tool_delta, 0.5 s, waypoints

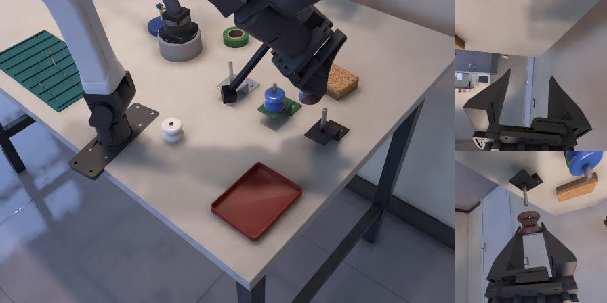R 116 490 596, 69 69 24, -36 3 93, 38. L 261 524 1028, 66 58 -48, 64 -10 76, 75. Camera 636, -4 73 68, 100 5 0

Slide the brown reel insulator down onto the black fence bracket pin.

R489494526501499502490
